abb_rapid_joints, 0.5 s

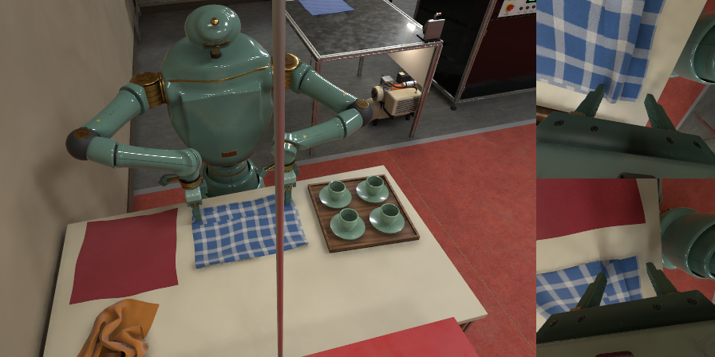R joints 105 41 -108 123 -124 90 -33, 419 -150 827, 1 0 -100, -100 1 -1, 70. L joints 90 42 -90 122 112 -107 25, 421 152 830, 0 1 -100, -100 -2 0, 70. Torso joints 234. Base. Camera 1304 -94 1774, -71 15 -69, 23 97 -2
T_ROB_R: MoveAbsJ [104.6,40.5,-107.6,122.7,-124.4,89.5,-33.1], vmax, fine, tool0;
T_ROB_R: g_MoveTo 69.9;
T_ROB_L: MoveAbsJ [89.6,42.1,-89.6,121.8,111.7,-107.2,25.0], vmax, fine, tool0;
T_ROB_L: g_MoveTo 69.8;
Set_torso [233.6];
Set_base [0.0,0.0,0.0];

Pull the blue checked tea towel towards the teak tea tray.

T_ROB_R: MoveAbsJ [104.5,40.5,-107.6,123.4,-124.7,89.7,-32.3], vmax, fine, tool0;
T_ROB_L: MoveAbsJ [89.7,42.2,-89.8,122.5,111.8,-107.2,25.6], vmax, fine, tool0;
Set_base [-0.1,0.0,0.0];
